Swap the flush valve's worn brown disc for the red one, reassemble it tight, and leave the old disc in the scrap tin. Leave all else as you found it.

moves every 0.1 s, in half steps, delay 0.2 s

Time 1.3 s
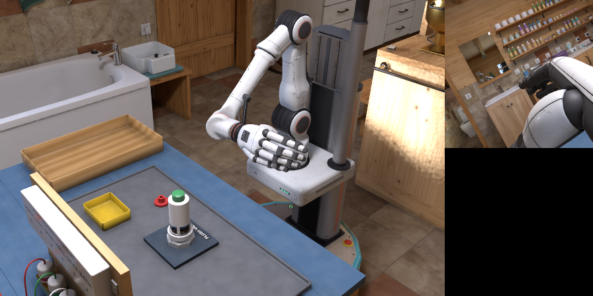C531 R561679564595524479490459409136t521485675i530648677m506649678r482650673l460647646e562614654

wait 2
Ri501500500m501500500r500485502l500497502
Ri503500500m502500500r501441491l502469509
Ri503500500m503500500r502417458l509424494
Rr503432425l510415454
Rr502471436l506448436
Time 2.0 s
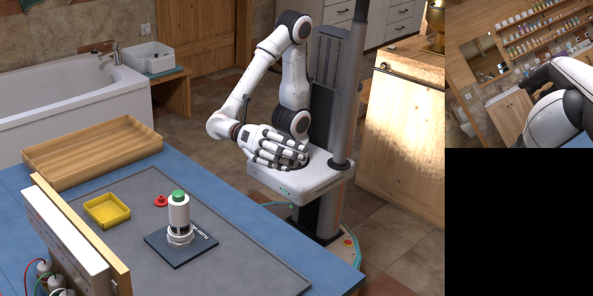C531 R561679564595524479490459409136t521485675i533648677m508649678r484571645l467585649e562614654

Rr501495468l501487452
Rr501500492l500501483
R501498502i501498501r501500497l501502492
R503502503502498499500t500506501i501491501m500494500
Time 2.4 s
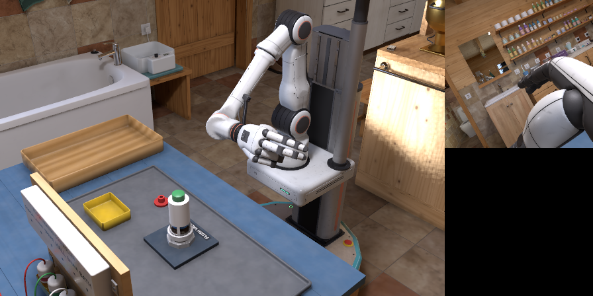C531 R560679564595524479490459409136t521484675i533648677m509649678r486557596l469554590e562614654

R506506504508496499500t500511502i500486501m500488500r500500499
R506508504513494500500t500512501i500489500m500488500
R508506506513494500500t500512500i500490500m500488500
R514514510522490501500t500510500i500489500m500488500
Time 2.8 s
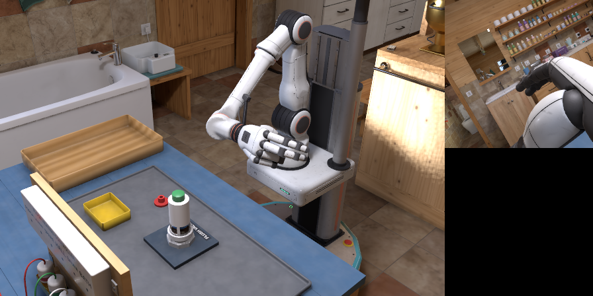C531 R562680565595524483492464407120t521495677i533634678m509638678r486557594l470556585e562614654

R521526518537484503500t500511500i500489500m500488500
R523538524552484504500t500511500i500490500m500488500
R520544527564484508500t500510500i500489500m500488500
R509548528568488513500t500510500i500490500m500489500
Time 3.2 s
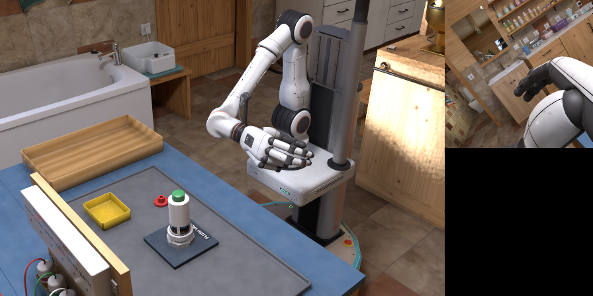C531 R566686569596527499502490400092t522509677i534621678m509623678r486557594l470556585e564614655

R499552528570494519500t500509500i500496500m500495500
R487552525569502524500t500499500i500499500m500499500
R477548520566508529500t500509499i500493499m500494499r500500498l500500498
R463546516563516536500t500501500i500499500m500498500r499500500l500499500
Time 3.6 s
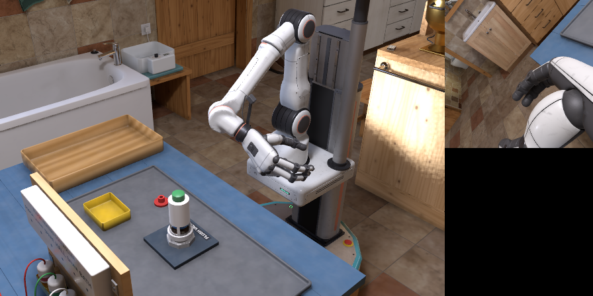C531 R566698576593532520505542409073t522519677i534613678m509614678r486557594l470556585e566614657

R449544513557522540500t500507499i500497499m500496499r500500499l500500499
R437536506551528544500t500499500i500503500m500502500r500500501l500500501
R426530499544532549500
R417518492536538551500
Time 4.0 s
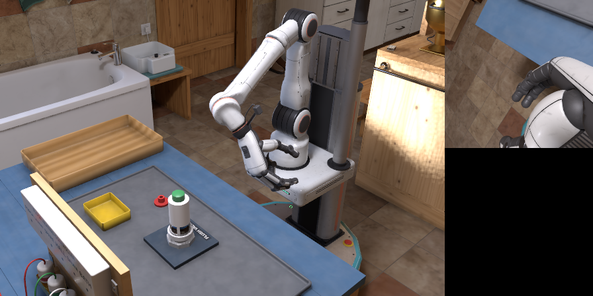C531 R555708579586546523476575438064t522524676i534609678m509610677r486557593l469555584e568614659

R408508484526542553500
R406494476515542552500
R408482471508540550500
R409470467501540546500
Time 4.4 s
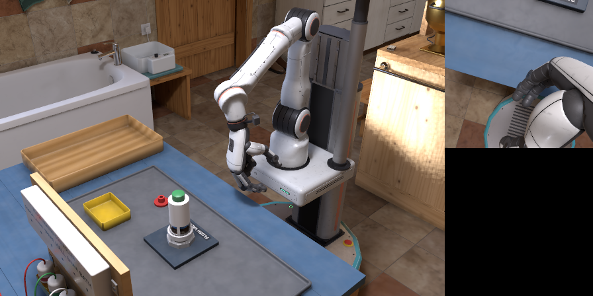C531 R535712575569571511435569468068t521522676i534611678m509612677r486557594l469555585e570614662

R414462463493536542500
R420452461489534542500
R427444459483532539500
R434438459480530534500
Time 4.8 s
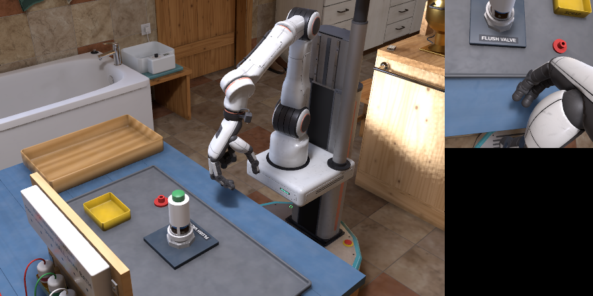C531 R514705567544590493410543489068t521522676i534611678m509612677r486557594l469555585e571614664

R437432458477528531500
R444426458474526530500
R451422459471524528500
R457418459468522525500
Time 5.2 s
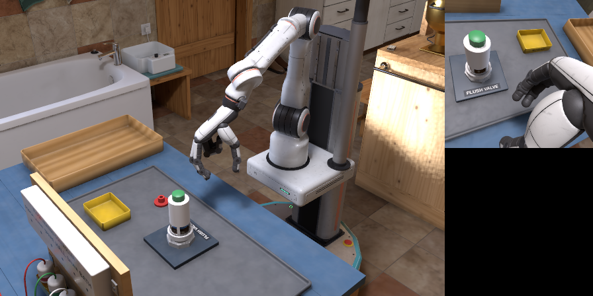C531 R499691556518594471402520505068t522522676i534611678m509612677r486557594l469555585e572615667

R463416459468520523500
R468418462469516521500
R477426468472512518500
R484442478478510511500
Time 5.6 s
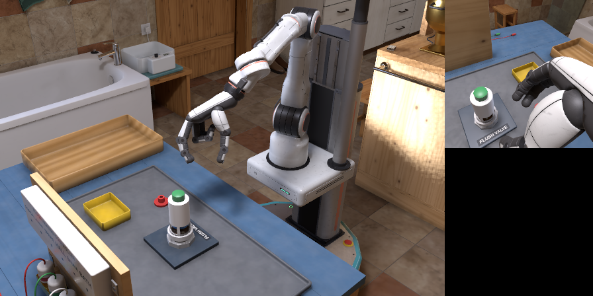C531 R489673546496587450401505516068t522522676i534611678m509612677r486557594l469555585e573615669

R493470492487504506500
R497488497492502503500
R499492498496502501500
R499490498496502501500
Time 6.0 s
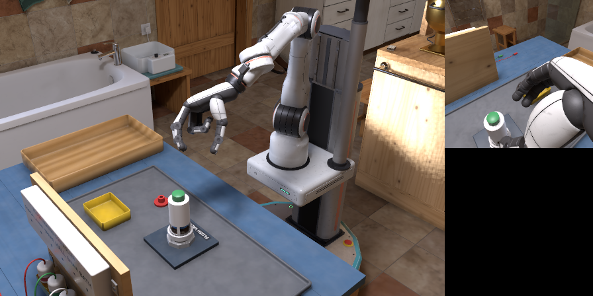C531 R487664543489580441402501520068t522522676i534611678m509612677r486557594l469555585e573615670

R497490499
R497490499496500501500
R499490496497500503500
R499490496497502503500
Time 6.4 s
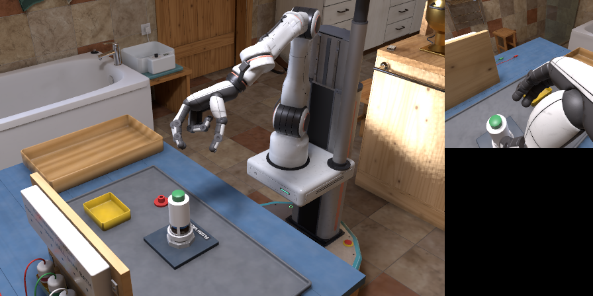C531 R486662542487578439402501521068t522522676i534611678m509612677r486557594l469555585e573615670

R499490496496502501500
R497492499496500501500
hold
hold
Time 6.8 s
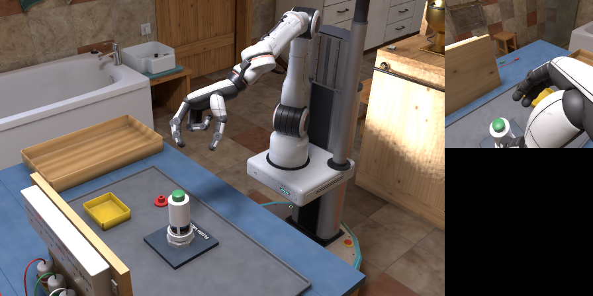C531 R486660541486577438402500522068t522522676i534611678m509612677r486557594l469555585e573615670

hold
hold
R501498502
R499498504
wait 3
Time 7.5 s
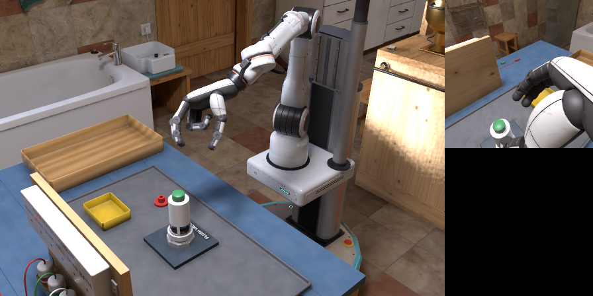C531 R486660541486577437402500522068t522522676i534611678m509612677r486557594l469555585e573615670

R501492502
R501478502e500482500
R500462500e499464498
R500452500e499456498
R501454502e499458498
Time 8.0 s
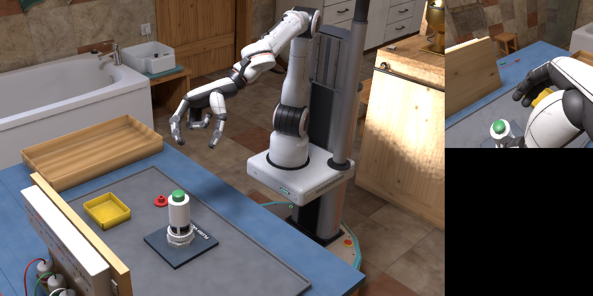C531 R486657541486576437402500522068t522522676i534611678m509612677r486557594l469555585e573612670

R499460503e500458500
R499476503e500466500
hold
hold
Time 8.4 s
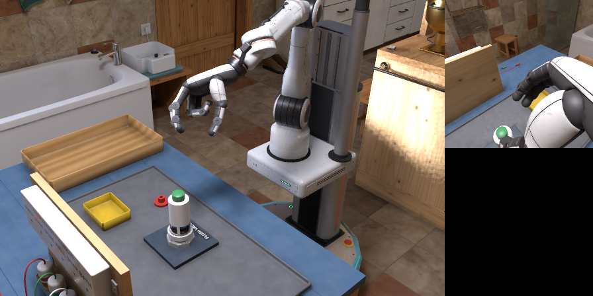C531 R486648541486577437402500522068t522522676i534611678m509612677r486557594l469555585e573603670

hold
hold
hold
B503502500
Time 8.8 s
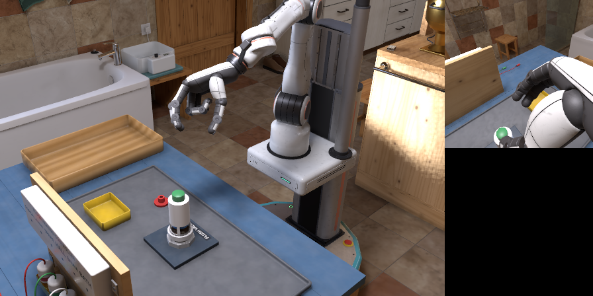C531 R486648541486577437402500522068t522522676i534611678m509612677r486557594l469555585e573603670

B512507500
B522512500
B525514500
B517509500
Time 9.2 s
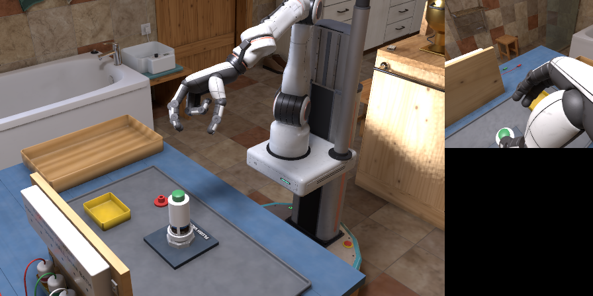C531 R484647536486576437402500522068t522522676i534611678m509612677r486557594l469555585e571603666

hold
hold
hold
hold
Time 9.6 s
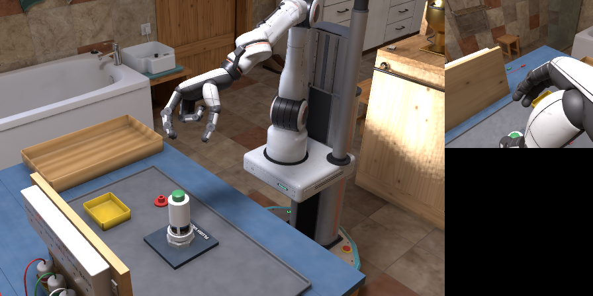C531 R482647531486577437402500522068t522522676i534611678m509612677r486557594l469555585e569603661

hold
hold
R498500501
R497512497506506498500
R493526492511512496500
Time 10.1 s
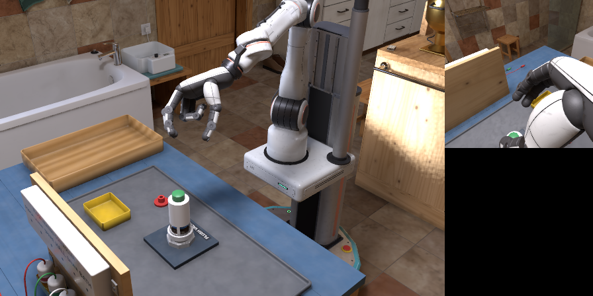C531 R482647531486577437402500522068t522522676i534611678m509612677r486557594l469555585e569603661

R488540483523522492500
R484546478532532489500
R486548475535536486500
R486544477535536484500
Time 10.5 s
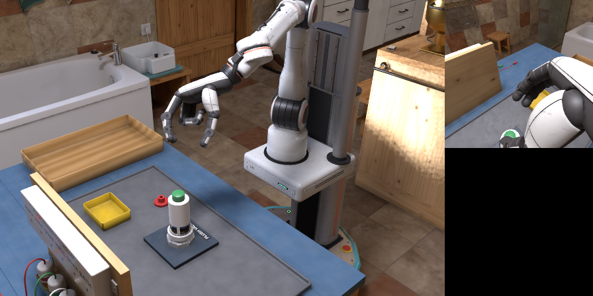C531 R480654530482584449406500534068t522522676i534611678m509612677r486557594l469555585e563602647

R485540482532536483500
R485540482529534480500
R485540482527532479500
R484544482527530479500
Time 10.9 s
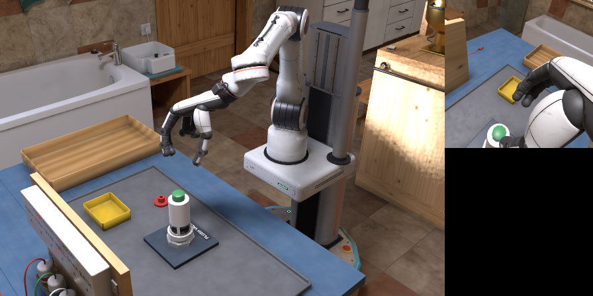C531 R477664526483596476418500558068t522522676i534611678m509612677r486557594l469555585e552607620

R482546485523528480500
R484542489517522482500
R489530493509514489500
R495518497504506494500
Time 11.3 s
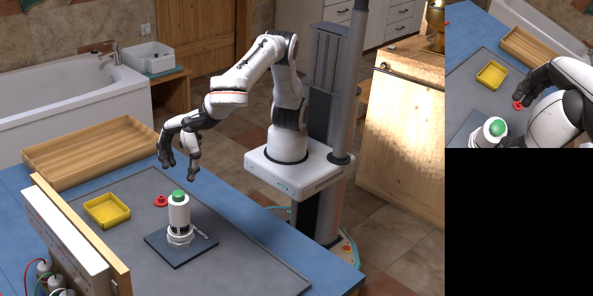C531 R474674523495600496433500574068t522522676i534611678m509612677r486557594l469555585e542620598

R498506501501502497500
hold
hold
hold
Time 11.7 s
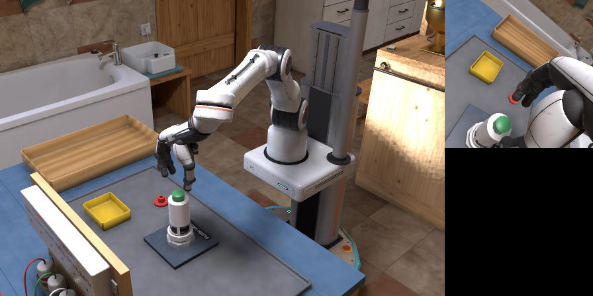C531 R474677522500600500437500577068t522522676i534611678m509612677r486557594l469555585e540624594

hold
hold
R499496504
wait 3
R501508502500510500500t500505500i500495500m500496500
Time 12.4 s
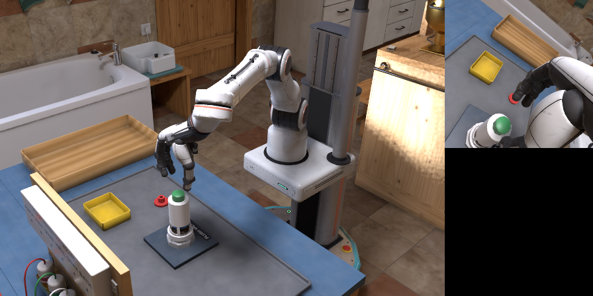C531 R473677523500600500437500577068t522522676i534611678m509612677r486557594l469555585e540623595

R501520502500522500500
R500534500500534500500t500505500i500495500m500496500
R501540502497542499500t500504500i500495500m500496500
R499542503499540498500m500496500
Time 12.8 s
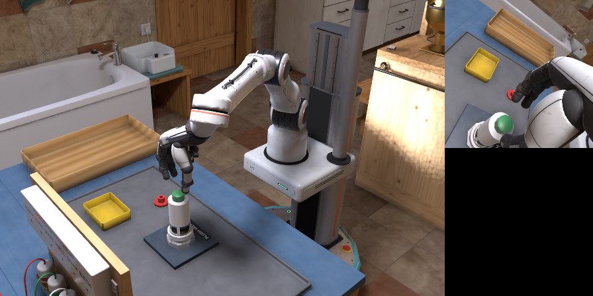C531 R474682522500600499453500588058t522527677i534606678m509607677r486557594l469555585e537628590

R499534504499534498500t500503500i500495500m500496500
R501524504499524498500t500504500i500496500m500496500
R501514504500514500500i500496500m500496500
Rt499504500i500496500m500496500
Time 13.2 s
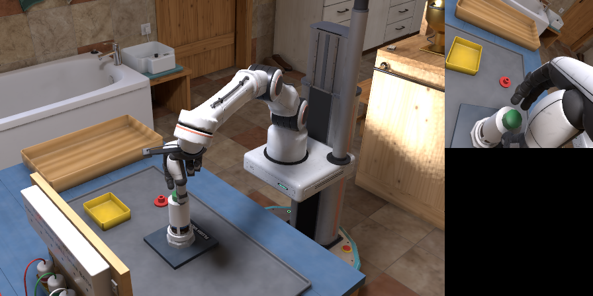C531 R473689522500600499473501596050t522530677i534600678m509603677r486557594l469555585e532636585

Rt499504500i500496500m500496500
R499498504t500504500i500496500m500496500
Rt500504500i500496500m500496500
Rt500504500i500496500m500496500
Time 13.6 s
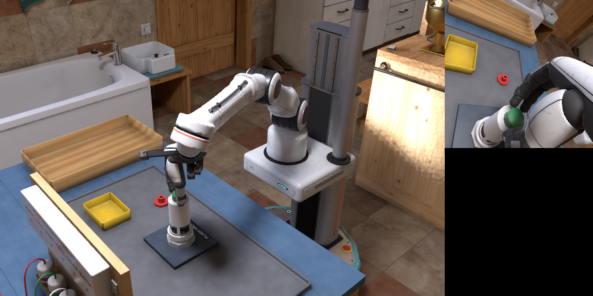C531 R473690522500600499475501597039t521536677i534595678m508597677r486557594l469555585e532637584

Rt500504500i500496500m500496500
Rt500504500i500495500m500496500
Rt500505500i500501500m500496500
R501498504499494498500t500505500i500501500m500501500
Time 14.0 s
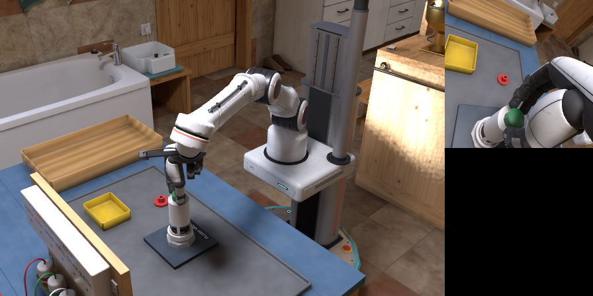C531 R473690522500600499475501597030t521540677i534591678m508592678r486557594l469555585e531637584

R501498504499484498500t501510497i499494498m500496498r500501498l501500498
R501496504500472500500t501519494i499488497m500491496r500500496l501501496
R501496504501462502500t501524492i498486496m500489496r500500496
R501496502499448503500t501526491i498486496m500489496r500500496l501501496
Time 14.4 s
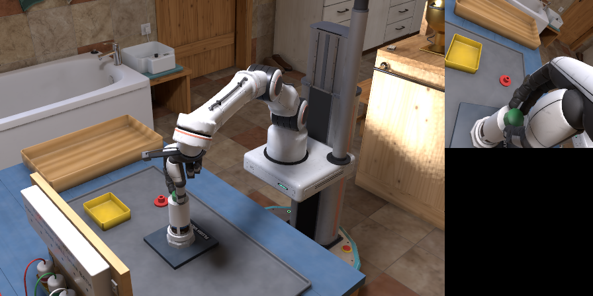C531 R474690522501600500461501592027t523542676i534590678m509591677r486557591l470556582e534633587

R501496502498438501500t501529490i498485495m500488495r500500496l501501497
R501496504498430501500r500501496l501501497
R501496504498426501500i497486496r500501496l500501497
R501494504498420501500i497486496r500501496l500501497
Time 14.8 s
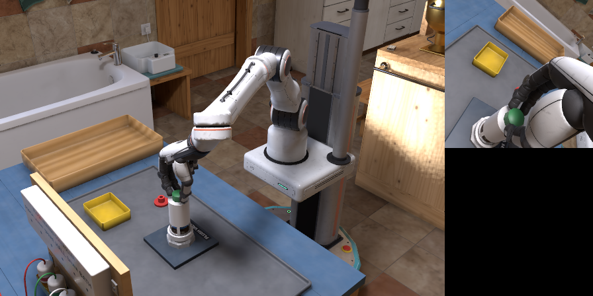C531 R474690522501600500428501569026t522543676i534589677m509591677r486557587l470557578e541620598

R501494504496414501500
R501496504496412501500r499501496l500501497
R501494504496412501500
R501494504496408501500
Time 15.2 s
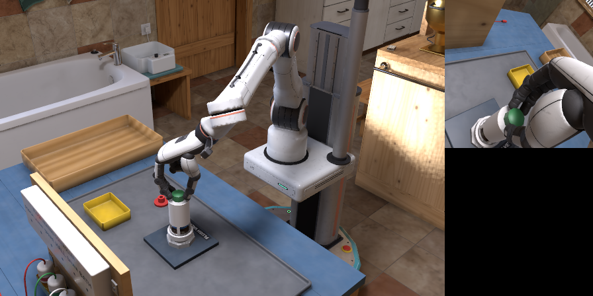C531 R474690523501600500401501514026t522543676i534590678m509591677r486558582l470559575e548609616

R499496504496414501500r500502499l500500499
R499494504496428501500
R499494504496446501500
R499496504496448501500
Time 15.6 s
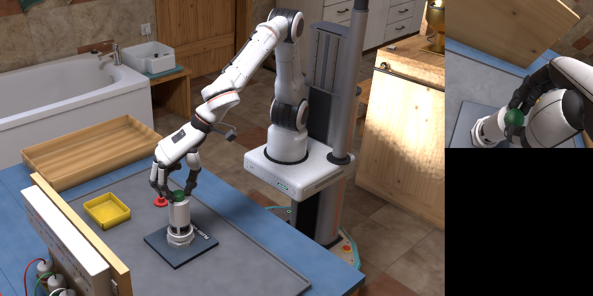C531 R474690523501600501411501454026t522543676i534590678m509591677r486560580l469559573e552604629

R499494504498450501500
R499494504498452501500
R499496503497454499500
R497496503497454499500
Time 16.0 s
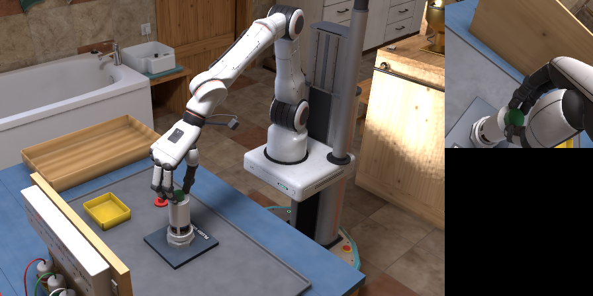C531 R474690523500600501435500424026t522543676i534590678m509591677r486560580l469559573e551604632

R497496503497452499500
R497496503497452499500
R497496503499448498500
R499494503500444500500
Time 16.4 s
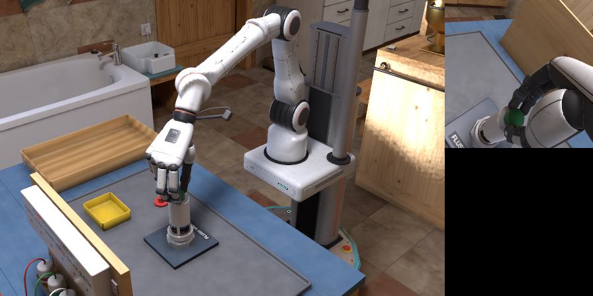C531 R474690523500600500465500406026t522543676i534590678m509591677r486560580l469559573e548605631

R499494503498444501500
R497496503497440499500
R496496501499430498500
R496496501501424497500
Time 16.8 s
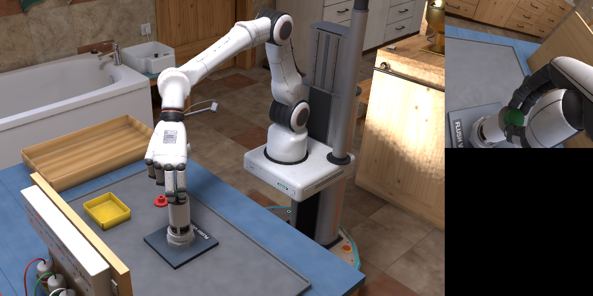C531 R473689523499600499507499400026t522543676i534590678m509591677r486560580l469559573e540608626

R498496501501420497500
R498496501499418498500
R498496501501416497500
R498496501502422499500
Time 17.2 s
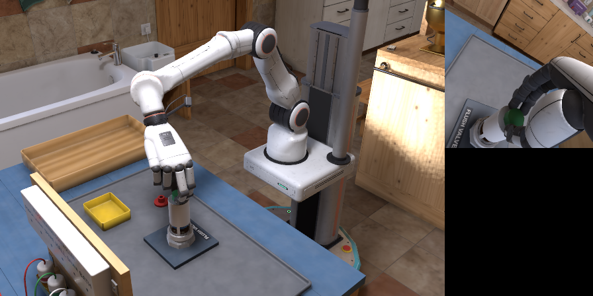C531 R473689523499600498567499426026t522543676i534590678m509591677r486560580l469559573e526617615

R498496501502426499500
R500496500501442497500
R500496500503458497500
R500496500504476499500
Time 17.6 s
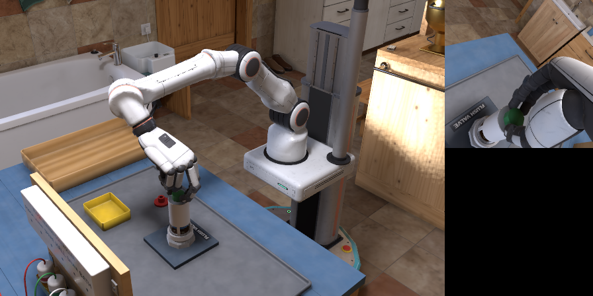C531 R473689523499600497593500463026t523543676i534590678m509591677r486560580l469559573e515631603

hold
R501496502
hold
Rt500524492i498487496m499489496r500501499
